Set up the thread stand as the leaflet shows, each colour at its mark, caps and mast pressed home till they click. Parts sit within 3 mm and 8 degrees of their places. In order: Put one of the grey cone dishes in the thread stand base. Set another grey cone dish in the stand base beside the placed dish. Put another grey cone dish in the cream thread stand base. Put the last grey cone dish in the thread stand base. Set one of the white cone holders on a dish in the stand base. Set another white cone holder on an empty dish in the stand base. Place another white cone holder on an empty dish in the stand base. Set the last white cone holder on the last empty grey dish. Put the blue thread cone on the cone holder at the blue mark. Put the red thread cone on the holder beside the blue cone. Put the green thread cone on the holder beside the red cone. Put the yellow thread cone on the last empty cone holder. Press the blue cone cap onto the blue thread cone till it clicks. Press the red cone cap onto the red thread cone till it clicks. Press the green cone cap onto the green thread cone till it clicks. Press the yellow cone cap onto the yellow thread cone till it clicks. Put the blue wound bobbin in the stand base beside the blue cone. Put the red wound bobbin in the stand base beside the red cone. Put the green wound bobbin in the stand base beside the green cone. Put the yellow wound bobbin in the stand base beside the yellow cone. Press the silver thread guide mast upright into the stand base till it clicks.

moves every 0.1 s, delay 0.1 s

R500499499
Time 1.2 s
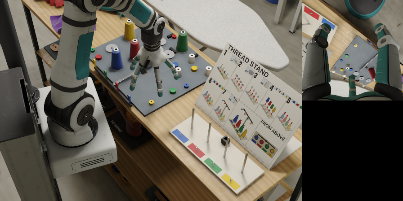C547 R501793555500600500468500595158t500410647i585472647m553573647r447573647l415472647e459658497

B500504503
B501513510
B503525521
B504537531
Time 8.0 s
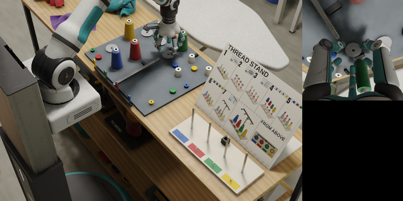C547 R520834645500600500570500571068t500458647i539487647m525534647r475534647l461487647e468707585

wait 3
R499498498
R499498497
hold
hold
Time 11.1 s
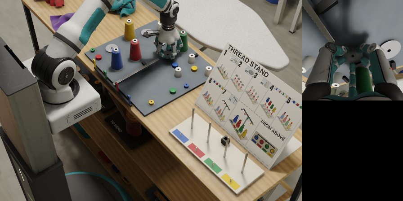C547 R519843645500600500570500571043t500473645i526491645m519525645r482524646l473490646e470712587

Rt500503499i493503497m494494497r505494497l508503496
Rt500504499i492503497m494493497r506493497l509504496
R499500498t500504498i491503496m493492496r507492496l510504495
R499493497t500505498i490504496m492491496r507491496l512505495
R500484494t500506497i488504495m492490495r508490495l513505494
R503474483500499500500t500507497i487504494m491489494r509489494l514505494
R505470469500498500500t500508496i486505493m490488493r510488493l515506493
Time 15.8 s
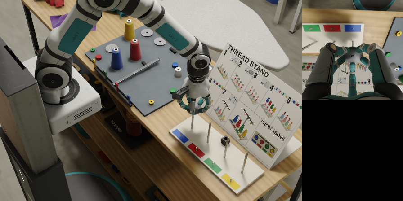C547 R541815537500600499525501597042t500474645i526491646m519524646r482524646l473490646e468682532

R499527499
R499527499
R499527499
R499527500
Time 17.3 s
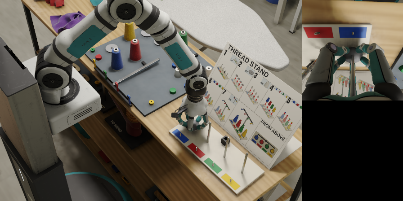C547 R541839537500600499525501597042t500473645i526491646m519524646r482524646l473490646e482693533

Rt500490502i509498501m502505501r497505501l493499501
Rm503506501r496506501l492498501
Ri504499501m502503501l496499501
Rm501501500r499501500l499500500
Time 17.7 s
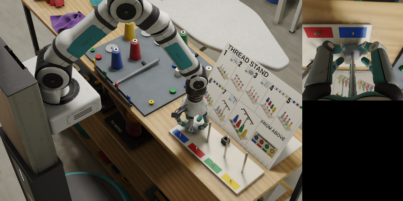C547 R541839537500600499525501597054t500464647i533489646m520528646r480528646l467489647e482693533

Rt500501500
Rt500501500
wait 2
R499491500t500496500i503499500m502503500r498503500l497499500
R499480500t500494500i505498500m503505500r497505500l494498500
R498464503
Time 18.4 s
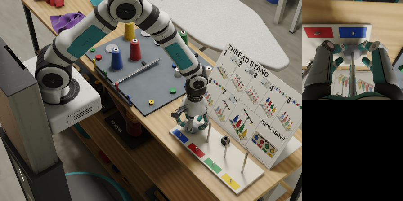C547 R541838537500600499525501597057t500464647i535489647m522529646r478530646l465489647e481692533

R496452507t500497500m502503500
R492449517
R488454527501501500500i501500500
R485465538501503500500
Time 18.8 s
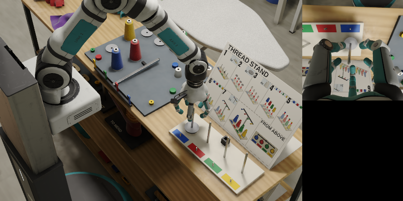C547 R539820541500600499525500597067t500458647i539487647m524534646r476534647l460487647e469683534

R483477545500504500500
R481490550500505501500
R481498553500506501500
R482503553501507500500
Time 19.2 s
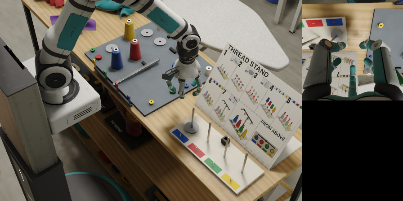C547 R532809559500600499531500595068t500458647i540487647m524534647r476534647l460487647e460678540

R483506553501507500500
R484507553501507500500
R485506553501508500500
R485506553501508500500
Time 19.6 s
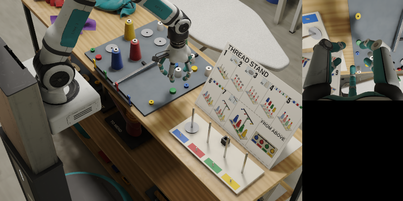C547 R525812583500600499541500591068t500458647i540487647m525534647r475534647l460487647e459679549

R486506554501508500500
R487507554501508500500
R489507554501508500500
R490506554501507500500
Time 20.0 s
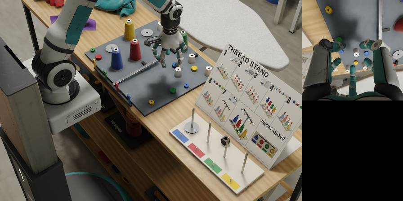C547 R519814606500600499552500586068t500458647i540487647m525534647r475534647l460487647e459683560

R490506554501507500500
R491506554501507500500
R492506554500506500500
R494507554501505500500
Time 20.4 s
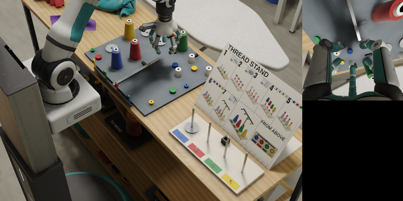C547 R514818633500600499561500579068t500458647i540487647m525534647r475534647l460487647e461693576

R494509554501505500500
R495512553501504500500
R496515551
R498521542
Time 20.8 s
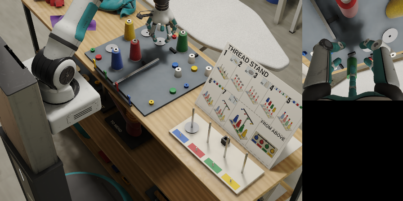C547 R512822654500600499566501575068t500458647i540487647m525534647r475534647l460487647e462703586

R498524531501500500500
R499521517
R500514507
R500506501
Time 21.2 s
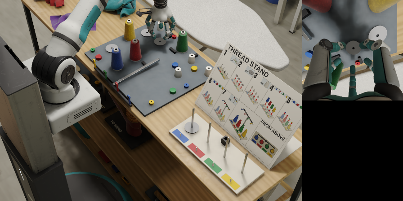C547 R511832669500600499566501575068t500458647i540487647m525534647r476534647l460487647e463716595

hold
hold
hold
hold
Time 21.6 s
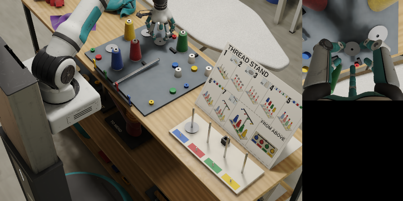C547 R511833669500600500566500575068t500458647i540487647m525534647r476534647l460487647e463718596

R500499498
R501499497
hold
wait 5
R499505499500503500500
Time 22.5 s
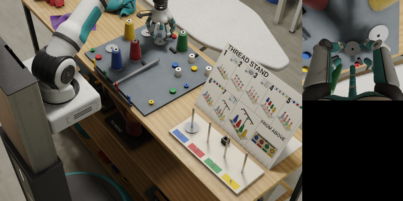C547 R511833669500600500566500575068t500458647i540487647m525534647r476534647l460487647e463718596

R498512499500506500500
R498517499
R500518499
R500515499
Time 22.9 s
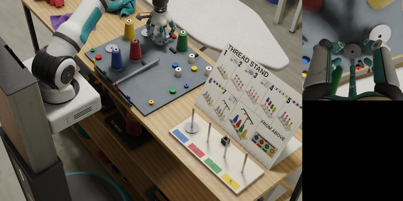C547 R511839669500600500570500571068t500458647i540487647m525534647r476534647l460487647e464722597

R500510498
R500504499
hold
hold
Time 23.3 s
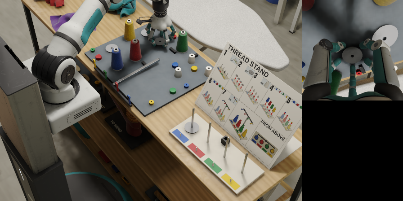C547 R511843669500600500570500571068t500458647i540487647m525534647r476534647l460487647e465723598

Rt500502500i498501500m499499500r501499500l502500500
Rt500506500i494502500m497496500r503496500l505502500
Rt500509500i491503500m495493500r505493500l509503500
Rt500511500i490503500m494491500r506491500l510503500
Rt500511500i489503500m493490500r507490500l511503500
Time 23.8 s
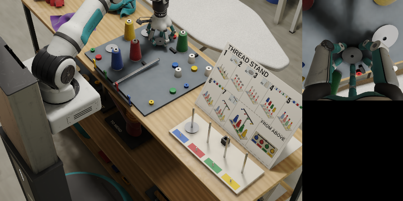C547 R511843669500600500570500571059t500464647i535489647m522531647r478531647l464488647e465724598

Rt500500499i494502500m497496500r499500500l505502500
Rt500505498i495502498m497496498r503495498l505502498
Rt500508497i492503496m495493496r506491496l508503496
Rt500507498m496494496
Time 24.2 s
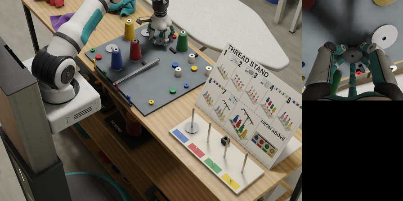C547 R511843669500600500570500571049t500469647i529490648m519526647r480528647l469490647e465723598

R499500498r505493497
Rt500504498i493503497m496495498r505493497l507502497
Rt500505498i492503496m496493497l508503497
Rt500506498i490503496m495492497r506491496l510503496
R499500498t500507497i489504495m494491496r507490495l511503495
R499493497t500508497i488504495m493490496r508489495l512504495
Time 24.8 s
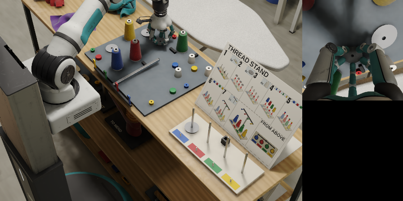C547 R511843669500600500570500571042t500473646i527491646m517524646r482525646l472491646e465723598

R500484495i487505494m493489494r508488494l513504494
R502473485t500509496i486505493m492488494r509487493l514504494
R503468472t500510496i484505493m491487493r510486493l516505493
R505469460500498500500t500511495i483506492r510485492l517505492
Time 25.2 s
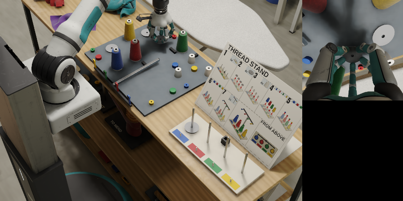C547 R511835665500600500570500571041t500473646i527491646m517523646r482525646l472491646e464718595

R507474452500497500500t500512494i482506491m490486492r511484491l518506491
R508479448500496500500t500513494i481507490m489485491r512483491l519506491
R508482447499495501500t500514493i480507489m488484490r512482490l520507490
R509484447499494501500i479507489m488483490r513482489l521507489
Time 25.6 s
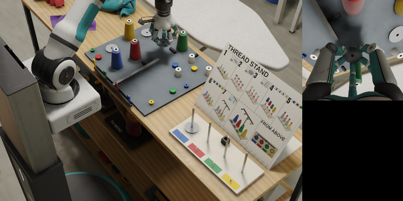C547 R515825645500600501567499575041t500473646i527491646m517523646r482525646l472491646e463702583

R510485447500494500500
R511486446500494500500
R511487446499494500500
R512488446499493500500
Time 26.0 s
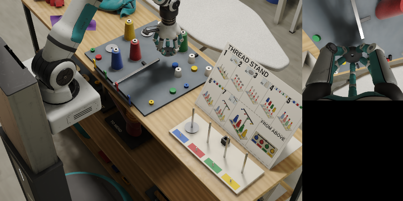C547 R519819622500600501560500580041t500473646i527491646m517523646r482525646l472491646e463691571

R512489446499493500500
R513490446500493500500
R514490447500493500500
R515489447499492500500
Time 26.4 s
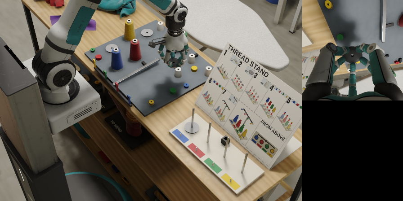C547 R526814597500600501550499587041t500473646i527491646m517523646r482525646l472491646e462683556

R515489447499492500500
R515490447499493500500
R516490447500493500500
R516490448500493500500
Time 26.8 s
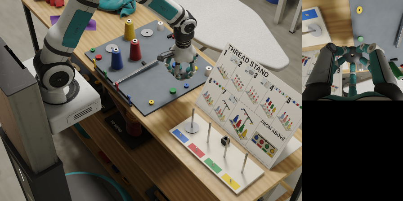C547 R532811578500600500541500591041t500473646i527491646m517523646r482525646l472491646e462681548

R517490448499494500500
R518491448499494500500
R519492448500494499500
R519493448500495499500
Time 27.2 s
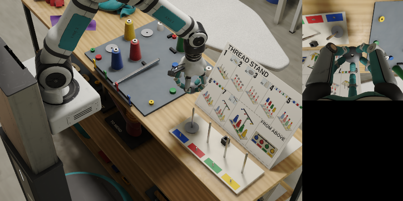C547 R540807553500600501531499595041t500473646i527491646m517523646r482525646l472491646e463679537

R520493449499496500500
R520494449499497500500
R520497450499498500500
R519500455
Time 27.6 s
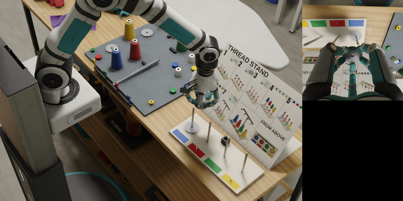C547 R550805531500600500526500597041t500473646i527491646m517523646r482525646l472491646e468681529

R515504463
R510507477
R504508488
R501505496
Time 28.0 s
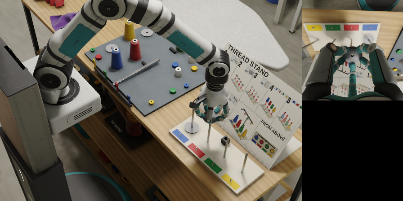C547 R555808520499600500526500597041t500473646i527491646m517523646r482525646l472491646e472685525

hold
hold
hold
hold
hold
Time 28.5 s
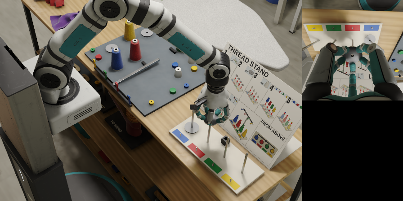C547 R555808520500600500526500597041t500473646i527491646m517523646r482525646l472491646e473685525

R498499501
hold
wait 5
R499503499
R499507499
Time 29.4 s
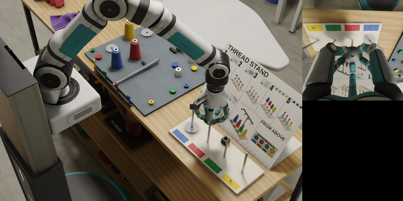C547 R555808520500600500526500597041t500473646i527491646m517523646r482525646l472491646e473685525

R499510500
R499513500
R499519500
R499524499
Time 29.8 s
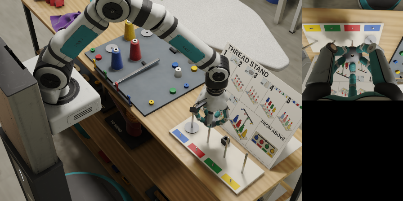C547 R555814520500600500526500597041t500473646i527491646m517523646r482525646l472491646e476688525

R499527499
R499527500
R499527500
R499527500
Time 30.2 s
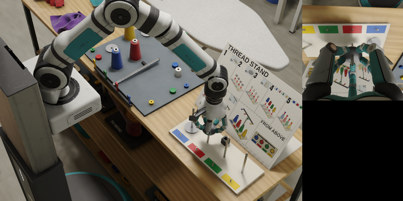C547 R555824520500600500526500597041t500473646i527491646m517523646r482525646l472491646e481692525

R498527500
R498525500
R499518500
R499510500
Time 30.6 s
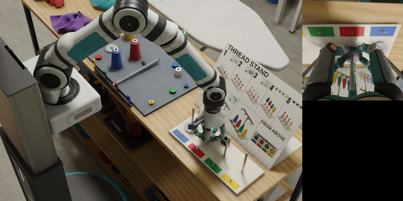C547 R555836520500600500526500597041t500473646i527491646m517523646r482525646l472491646e486698524

hold
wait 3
Rt500513494i481507490m489485491r512484491l519506491
Rt500504498i491503496m495493496r506492496l509503496
Rt500495500i503499499m502502500r499501499l498499500
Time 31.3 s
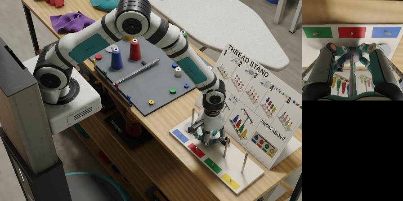C547 R555839520500600500526500597041t500473646i527491646m517523646r482525646l472491646e488699524

Rt500491501i507498501m505506501r496504501l493498501
Rt500490501i509498501m505507501r496505501l492498501
Rt500495501i507499501m504505501l494498501
Ri503500500r499502500l498499500
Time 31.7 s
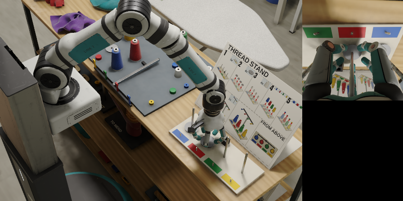C547 R555839520500600500526500597055t500464647i533489647m521528646r479528647l467489647e488699524

hold
Ri499500500
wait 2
R499491500t500497500i503499500m502503500r498503500l497499500
R499481500t500494500i506498500m503505500r496505500l494498500
R498466502
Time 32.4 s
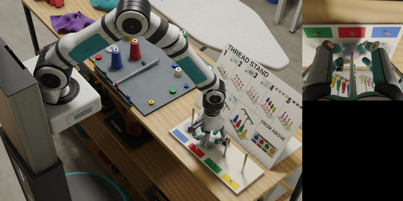C547 R555838520500600500526500597057t500463647i534489647m522530647r479530647l465489647e487699524

R495454506r498503500
R492448513
R489450519
R484457528
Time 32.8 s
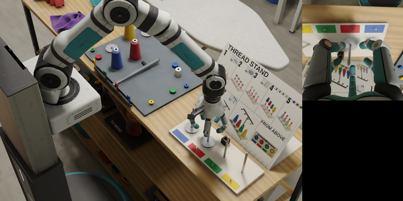C547 R553820523500600500526500597068t500458647i540487647m524534647r475534647l460487647e477689526

R480464535
R476474541
R474483544
R472491546
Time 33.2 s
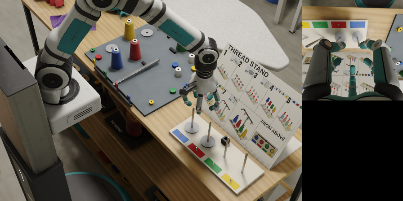C547 R545805537500600499526500597068t500458647i540487647m524534647r475534647l460487647e465680532

R471496546
R470500546
R470503546
R470505545
